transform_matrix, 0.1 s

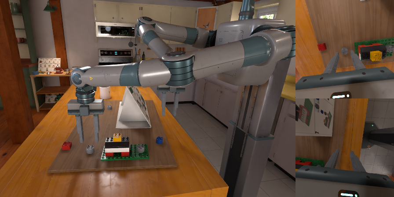R 426 39 1080, 0 0 -100, -99 11 0, 46. L 802 148 1035, 0 0 -100, -100 9 0, 48. Base. Camera 702 809 1430, -20 -93 -32, -98 20 3
right matrix: -0.108 -0.994 0.002 0.426 -0.994 0.108 0.001 0.039 -0.001 -0.002 -1.000 1.080; gripper: 0.046
left matrix: -0.093 -0.996 0.001 0.802 -0.996 0.093 0.002 0.148 -0.002 -0.001 -1.000 1.035; gripper: 0.048
base: 0.000 0.000 0.000

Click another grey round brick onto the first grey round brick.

right matrix: -0.108 -0.994 0.002 0.426 -0.994 0.108 0.001 0.039 -0.002 -0.002 -1.000 1.080
left matrix: -0.092 -0.996 0.001 0.802 -0.996 0.092 0.002 0.148 -0.002 -0.001 -1.000 1.028
